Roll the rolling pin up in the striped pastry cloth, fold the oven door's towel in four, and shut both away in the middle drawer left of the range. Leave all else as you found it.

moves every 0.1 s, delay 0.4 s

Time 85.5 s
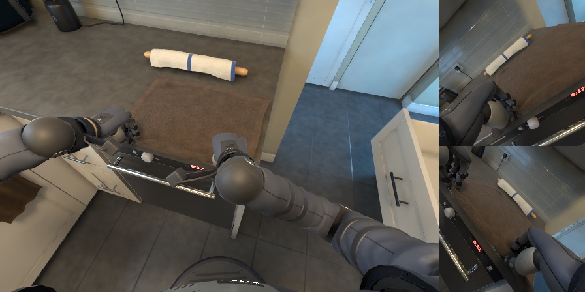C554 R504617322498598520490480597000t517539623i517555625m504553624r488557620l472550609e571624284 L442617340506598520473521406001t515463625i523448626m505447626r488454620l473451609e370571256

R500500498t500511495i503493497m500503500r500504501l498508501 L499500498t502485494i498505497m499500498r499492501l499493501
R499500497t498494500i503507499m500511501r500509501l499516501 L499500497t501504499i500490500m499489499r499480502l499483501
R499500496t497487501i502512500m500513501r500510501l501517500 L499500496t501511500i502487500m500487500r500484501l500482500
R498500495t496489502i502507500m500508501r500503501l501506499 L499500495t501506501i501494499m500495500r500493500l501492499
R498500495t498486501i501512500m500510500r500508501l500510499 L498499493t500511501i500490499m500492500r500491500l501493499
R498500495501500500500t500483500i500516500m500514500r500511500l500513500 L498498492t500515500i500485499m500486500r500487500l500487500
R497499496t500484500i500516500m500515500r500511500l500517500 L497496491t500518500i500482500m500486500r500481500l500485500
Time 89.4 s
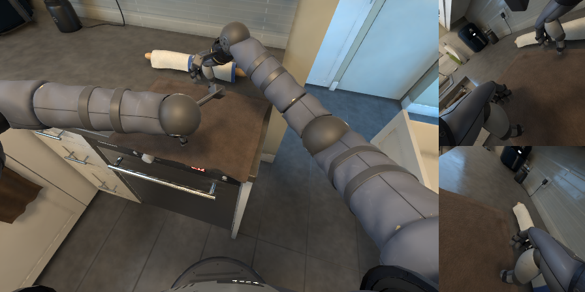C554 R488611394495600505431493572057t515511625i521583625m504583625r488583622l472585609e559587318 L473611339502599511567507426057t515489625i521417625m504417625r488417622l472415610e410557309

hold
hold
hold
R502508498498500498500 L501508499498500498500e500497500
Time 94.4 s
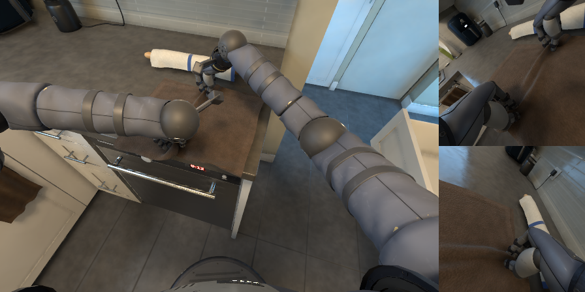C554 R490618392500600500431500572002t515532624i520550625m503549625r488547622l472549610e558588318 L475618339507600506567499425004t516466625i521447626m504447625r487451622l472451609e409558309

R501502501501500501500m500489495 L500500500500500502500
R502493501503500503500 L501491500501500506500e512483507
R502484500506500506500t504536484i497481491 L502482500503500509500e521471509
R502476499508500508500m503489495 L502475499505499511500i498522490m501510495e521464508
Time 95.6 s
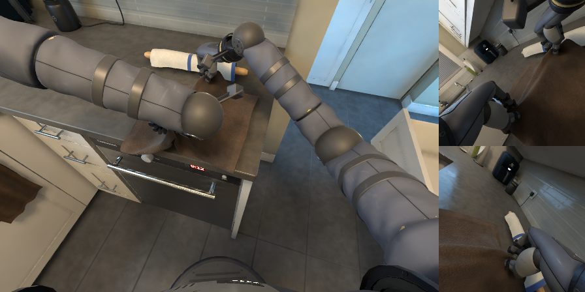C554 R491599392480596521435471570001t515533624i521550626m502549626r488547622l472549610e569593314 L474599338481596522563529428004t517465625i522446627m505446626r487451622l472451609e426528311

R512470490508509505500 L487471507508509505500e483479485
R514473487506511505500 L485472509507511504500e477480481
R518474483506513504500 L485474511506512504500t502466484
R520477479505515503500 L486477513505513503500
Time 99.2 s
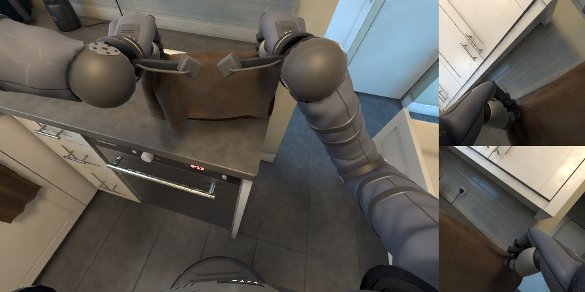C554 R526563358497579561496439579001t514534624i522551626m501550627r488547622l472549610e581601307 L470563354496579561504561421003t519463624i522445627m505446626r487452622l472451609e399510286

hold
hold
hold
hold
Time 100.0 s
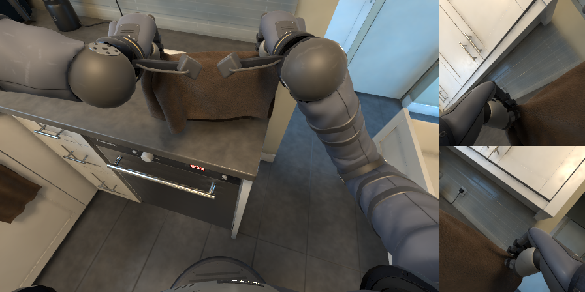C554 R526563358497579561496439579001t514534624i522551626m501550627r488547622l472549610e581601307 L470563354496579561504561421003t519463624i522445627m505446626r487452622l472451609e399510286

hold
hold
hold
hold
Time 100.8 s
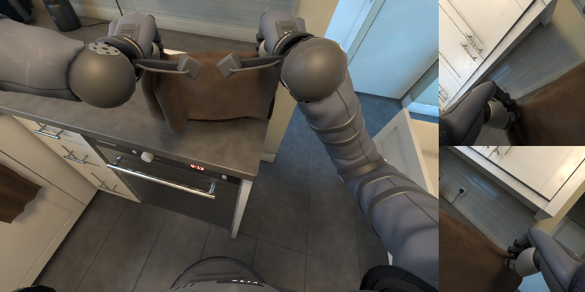C554 R526563358497579561496439579001t514534624i522551626m501550627r488547622l472549610e581601307 L470563354496579561504561421003t519463624i522445627m505446626r487452622l472451609e399510286

B491500475
L501499499500500500500 B487500464
R502499498 L502499499 B483501454
R502499498 B479501445
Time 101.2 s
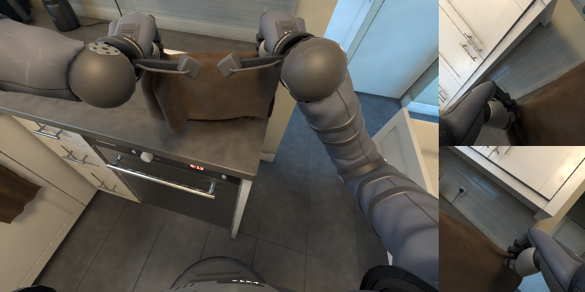C554 R526563358497579561495439579001t514534624i522551626m501550627r488547622l472549610e582601306 L470563354496579561504561421003t519463624i522445627m505446626r487452622l472451609e400510286

L501500499 B477501438
R501500499 B474502432
B472502426
B471502424
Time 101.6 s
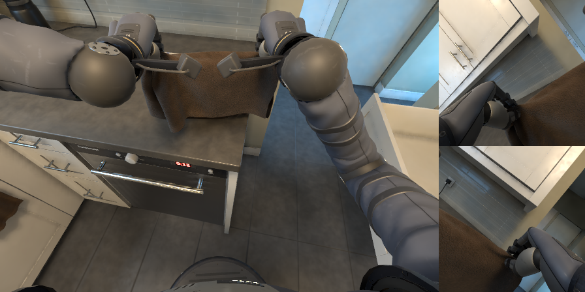C554 R526563358497579561495439579001t514534624i522550626m501550627r488547622l472549610e581601306 L470563354496579561504561421003t519463624i522445627m505446626r487452622l472451609e399510286

B471502423
B470502421
B471502422
B472502425
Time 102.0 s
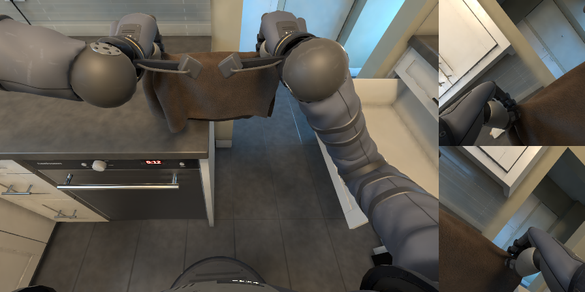C554 R526563358497579561495439579000t514535624i522550626m501550627r488547622l472549610e581601306 L470563354496579561504561421003t520463624i522445627m505446626r487453621l472451609e399510287

Lt499467484 B473502430
B475502437
B479502444
B482501453
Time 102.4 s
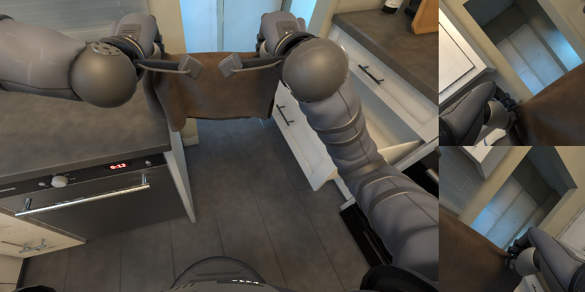C554 R526563358496579561495439579000t514535624i522550626m501550627r488547622l472549610e581601307 L470563355496579561504561421002t520463624i522445627m505447626r487453621l472451609e399510287

R499500501 B485501462
B489501471
L498500500 B493501481
R499500501 L498500500
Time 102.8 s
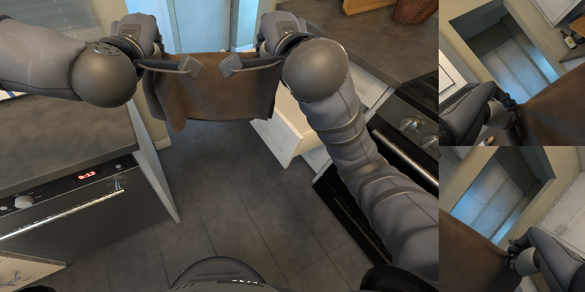C554 R526563358496579561495439579000t514535624i522550626m501550627r488547622l472549610e581601307 L470563355496579561504561421002t521463624i522445627m505447626r487453621l472451609e399510287

R498500501 L497500500 B503501498
B510501498
B516501496
B522500493
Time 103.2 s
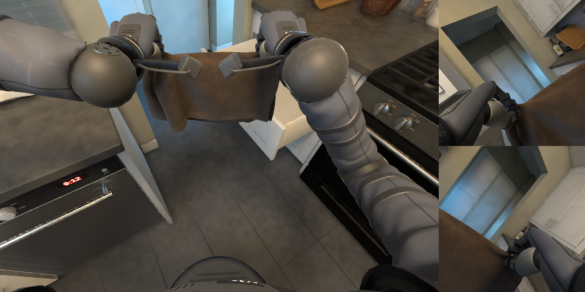C554 R526563358496579561495439579000t514535624i522550626m501550627r488547622l472549610e581601307 L470563354496579561504561421002t521463624i522445627m505447626r487453621l472451609e399511287

B528500490
B534500489
B539500488
B544500487
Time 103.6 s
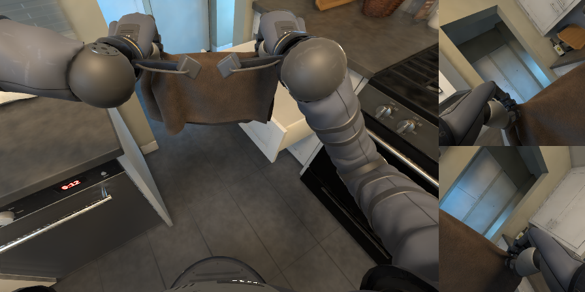C554 R525563358497579561495439579000t514535624i522550626m501550627r488547622l472549610e581601307 L470563354496579561505561421002t521463624i522445627m505447626r487453621l472451609e399511287

B550499486
B555499485
B559499485
B562499485
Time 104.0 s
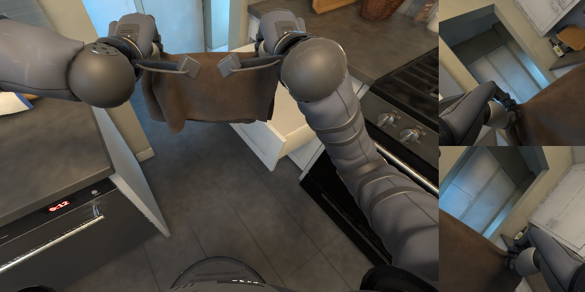C554 R525563358497579561495439579000t514535624i522550626m501550627r488547622l472549610e581601307 L470563354496579561505561421002t521463624i522445627m505447626r487453621l472451609e399511287

B565499483
B568498483
B570498483
B572498485
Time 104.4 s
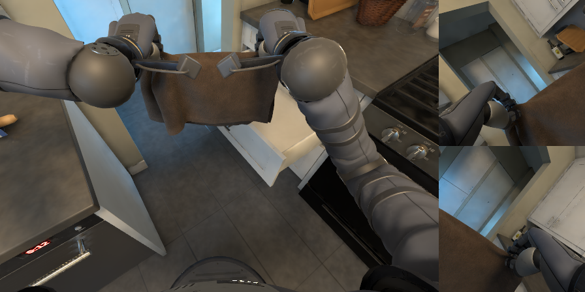C554 R525563358497579561495439579000t514535624i522550626m501550627r488547622l472549610e581601307 L470563354496579561505561421002t521463624i522445627m505447626r487453621l472451609e399511286

B573499486
B573499485
B573498484
B573498483
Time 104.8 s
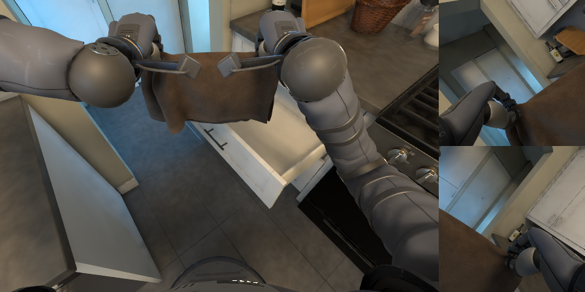C554 R525563358497579561495439579000t514535624i522550626m501550627r488547622l472549610e581601307 L469563354496579561505561421002t521463624i522445627m505448626r487453621l472451609e399511286

B571499486
B569499487
B567499486
B565499486
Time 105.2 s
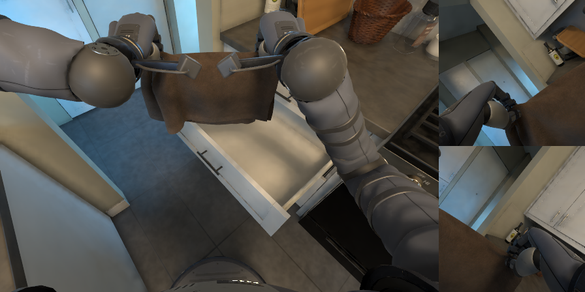C554 R525563358497579561495439579000t514535624i522550626m501550627r488547622l472549610e581601307 L470563354496579561505561421002t521463624i522445627m505448626r487453621l472451609e399511286

B561499487
B557499487
B553499489
B548499491
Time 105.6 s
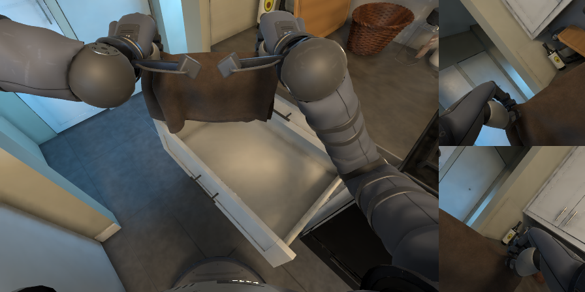C554 R526563358497579561495439579000t514535624i522550626m501550627r488547622l472549610e581601307 L470563354496579561505561421002t521463624i522445627m505448626r487453621l472451609e399511286

B543499492
B538499493
B532499494
B526500496
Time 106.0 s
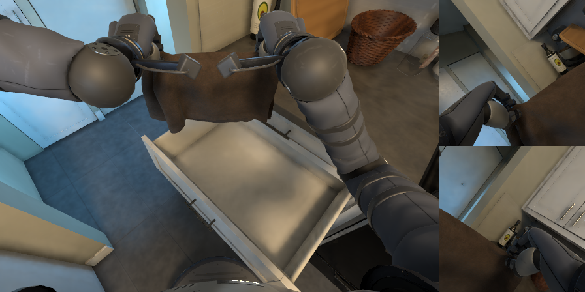C554 R525563358497579561495439579000t514535624i522550626m501550627r488547622l472549610e581601306 L470563354496579561505561421002t522463624i522445627m505448625r487453621l472451609e399510286

L500499498 B520500497
B513500497
B507500497
B502500496
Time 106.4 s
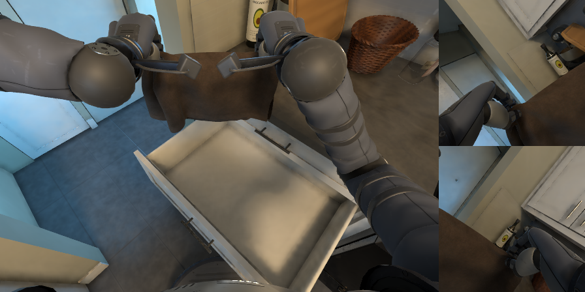C555 R525563358497579561495439579000t514535624i522550626m501550627r488547622l472549610e581601306 L469563354496579561504561421002t522463624i522445627m505448625r487453621l472451609e399510286

B500500487
B499500474
R502500500 B500500461
L502500501 B500500451
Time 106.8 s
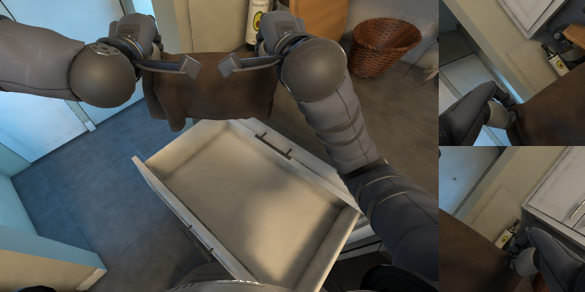C554 R525563358497579561495439579000t514535624i522550626m501550627r488547622l472549610e581601306 L470563354496579561505561421002t522463624i522445627m505448625r487453621l472451609e399511286

R503500500 B500500442
L501499500 B500500434
L501499499 B500500428
B500500425
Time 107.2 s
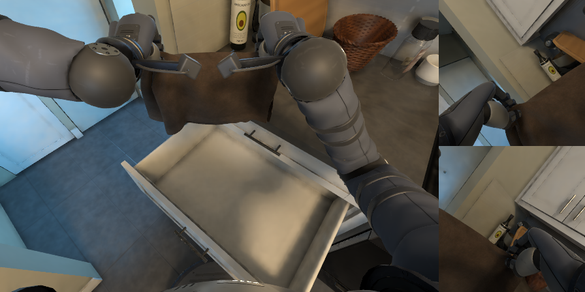C554 R526563358497579561495439579000t514535624i522550626m501550627r488547622l472549610e581601307 L470563354496579561505561421002t522463624i522445627m505448625r487453621l472451609e400511286

B500500424
B500500425
R501500499 B500500428
B500500433
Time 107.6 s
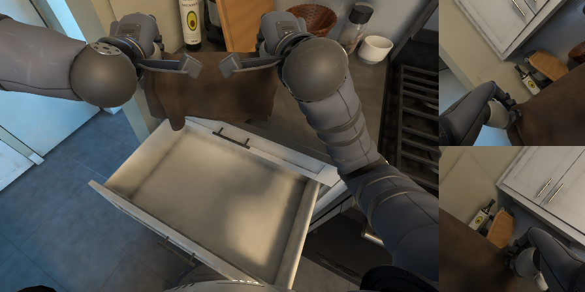C554 R526563358497579561495439579000t514535624i522550626m501550627r488547622l472549610e581601307 L470563354496579561505561421001t522463624i522445627m505448625r487453621l472451609e400511287

R500499499 B500500440
B500500450
B500500461
Lt497467484 B500500473
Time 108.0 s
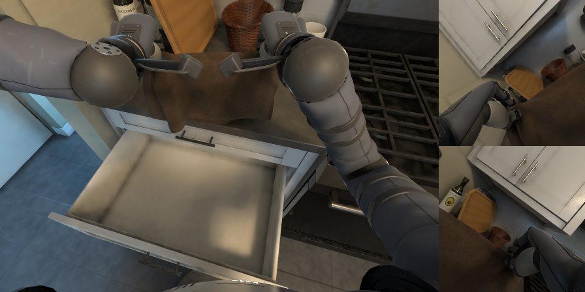C554 R526563358496579561495439579000t514535624i522550626m501550627r488547622l472549610e581601306 L470563354496579561504561421001t522463624i522445627m505449625r487453621l472451609e400510287

R498499500 L497499499 B500500486
hold
L497500499
hold
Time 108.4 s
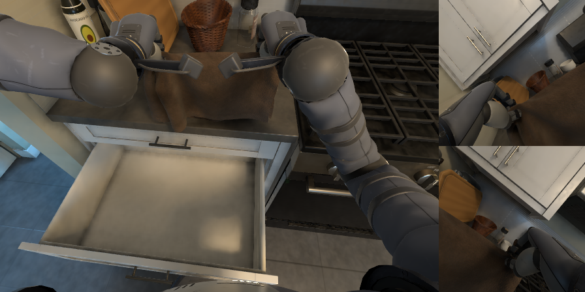C554 R526563358496579561495439579000t514535624i522550626m501550627r488547622l472549610e581601306 L470563354496579561504561421001t523463624i522445627m505449625r487453621l472451609e400510287

hold
hold
hold
hold
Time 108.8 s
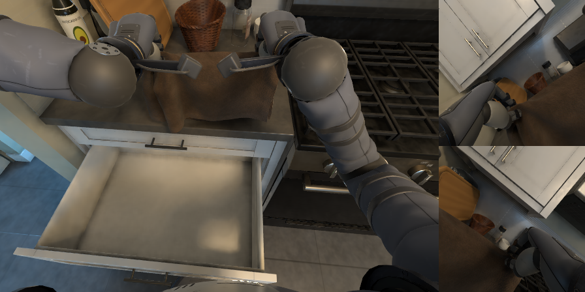C554 R526563358497579561495439579000t514535624i522550626m501550627r488547622l472549610e581601307 L470563354496579561505561421001t523463624i522445627m505449625r487453621l472451609e400511287

hold
hold
hold
hold
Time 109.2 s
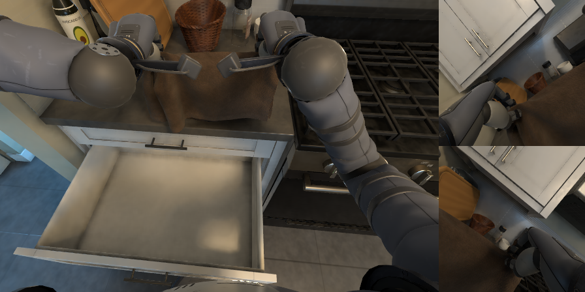C554 R525563358497579561495439579000t514535624i522550626m501550627r488547622l472549610e581601307 L470563354496579561504561421001t523463624i522445627m505449625r487453621l472451609e399511287

hold
hold
hold
hold
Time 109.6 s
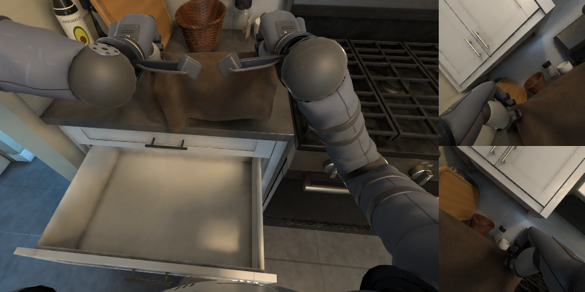C554 R525563358497579561495439579000t514535624i522550626m501549627r488547622l472549610e581601307 L470563354496579561504561421001t523463624i522445627m505449625r487453621l472451609e399511286

R497519490495502500500 L497519494495502500500
R493538481490504500500 L493538489490504500500e490514501
R491546477488504500500 L491546486487504500500e488516501
R492545477487504500500 L491546486487504500500e489518501
R493546478487504500500 L492547486487504500500e485526502
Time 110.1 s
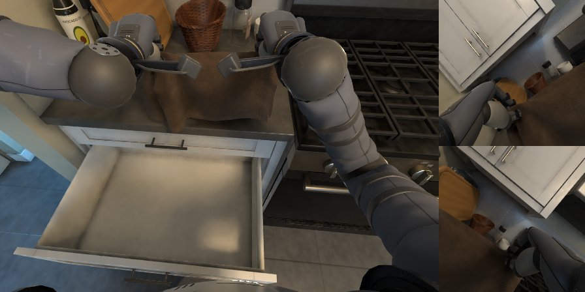C554 R525566356497581559496441581000t514535624i522550626m501549627r488547622l472549610e580602306 L469566353497581559504559419001t523463624i522445627m505449625r487453621l472451609e398512287

R493546480488504500500 L492546487488504501500e483532502
R491546480488504501500 L490546487488504501500e482535500
R490546480488503501500 L490547486489503500500e483535499
R491546479490502500500 L490547483490502500500e485536498
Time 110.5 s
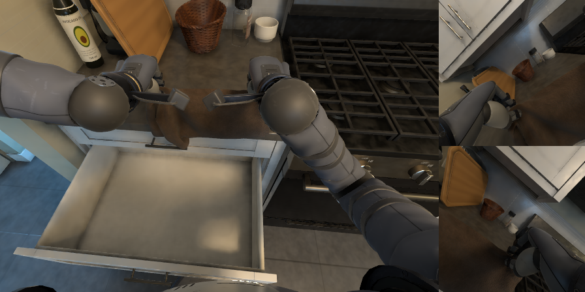C554 R522586346500590543501457590000t514535624i522550626m502549627r488547622l472549610e577611299 L466586347500590543498543410001t523463625i522446627m505449625r487453621l472451609e393521288

R492546478490502500500 L490546481490502501500e487536496
R492544477491501500500 L490545479491501501500
R491543477492500501500 L490544478492500501500e490534494
R492542477492500501500 L491542477492500500500e492532493
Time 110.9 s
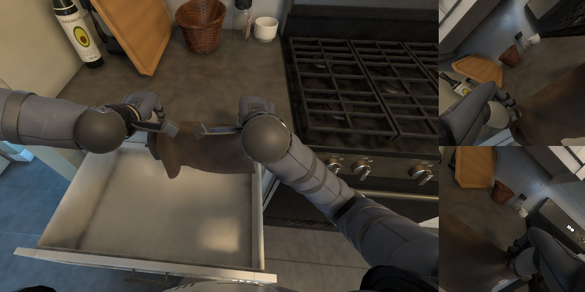C554 R518607337501596528506472596000t514535624i522550626m502549627r488547622l472549610e576620289 L462607340502596528494528404001t523464625i522446627m505450624r487453621l472451609e387536288

R493540476493500500500e503505485 L492540476493500500500e493529492
R494537474494500500500e507508475 L492539474493500501500e494529491
R496536473494500501500 L493537472493500501500e495526491
R496535471494500501500 L495534471494500501500e495526490
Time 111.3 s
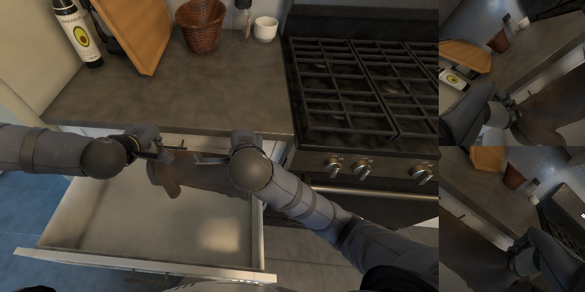C554 R514626326501599515507485599000t514535624i522550626m502549627r488547622l472549610e577626277 L459626330501599515493515401001t523464625i522446627m505450624r487453621l472451609e383550285

R497534469494500500500 L496534469495500501500e496527490
R497532468495500500500 L496533468495500500500e497526488
R497531466495499501500 L496532466495500500500e497528484
R498529464495499501500 L496529464495499501500e497525485
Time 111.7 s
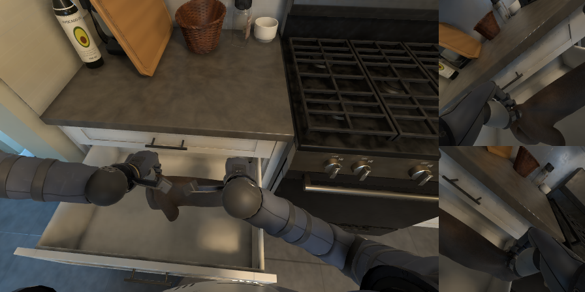C554 R512643314500600506507494600000t514535624i522550626m502549627r488547622l472549610e580630265 L456642318500600506492506400001t522464625i522446627m505450624r487453621l472451609e380562282

R499527464495500500500 L497526463495500501500e499521488
R499523465495500500500 L498523465495500500500e499520485
R499520468495500500500 L498520468495500500500e497518483
R499515473495500500500 L498515473495500501500
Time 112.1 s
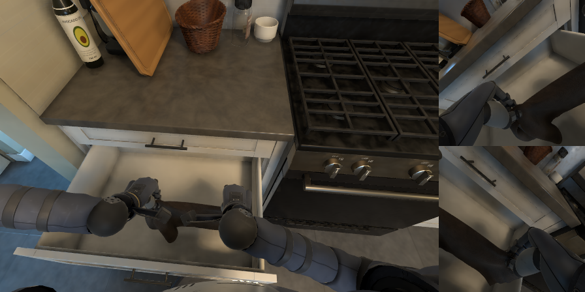C554 R511656299499600498507502600000t514535624i522550626m502549627r488547622l472549610e584631254 L455656303500600498493498400001t522464625i522447627m505450624r487453621l472451609e379574276

R500512479496500500500 L498512478496500501500
R501510487496500501500 L500511487497500500500
R501511495 L500511495497500500500
R501515504498500500500 L500515505
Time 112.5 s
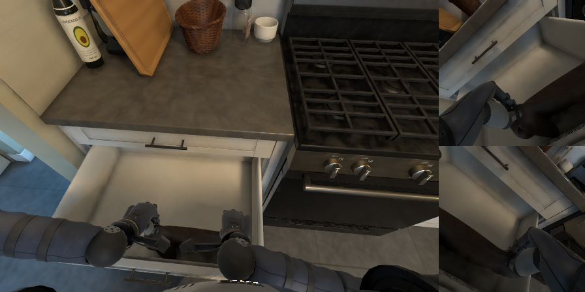C554 R510665285500600491507509599000t514535624i522550626m502549627r488547622l472549610e586632245 L454664289499600491493491401001t522464625i522447627m505450624r487453621l472451609e379581270

R502519512 L501519512498500500500
R502520519499500500500 L502521518e510505514
R503521524 L502520523
R503521527 L502520527
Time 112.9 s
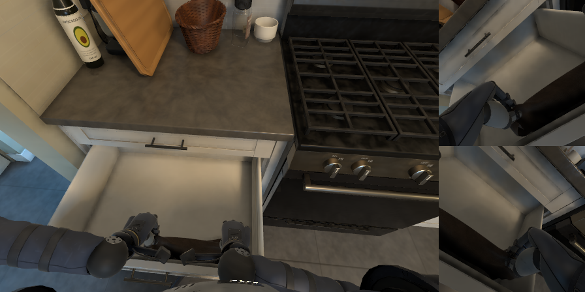C554 R510670282499599487507513599000t514535624i522550626m502549626r488547622l472549610e587631243 L454670286499599487493487401001t522464625i522447627m505450624r487453621l472451609e380584270

R503521528e501498516 L502521528
R503522529 L501523529
R503523531 L502523530
R503523531 L502523530e517508515
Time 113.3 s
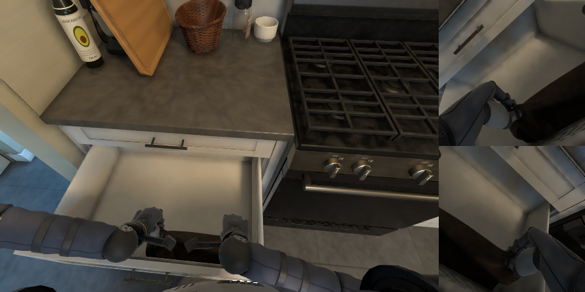C554 R511679290499599486507514599000t514535624i522550626m502549626r488547622l472549610e587631247 L455679294499599486493486401001t522464625i522447627m505450624r487453621l472451609e384586275

R503523531 L502523530
R503523531 L502523531
R504523531 L502523531
R503523531 L502523531
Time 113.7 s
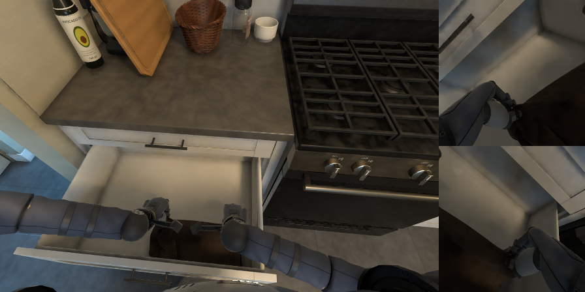C554 R512689302499599486507514599000t514535624i522550626m502549626r488547622l472549610e585631253 L456689306499599486492486401001t522464625i522447627m505450624r487453621l472451609e390590281

R503523531e491498519 L502523530e522509513
R503521530 L502521529
R503519529 L502519529
R503518528 L502519527
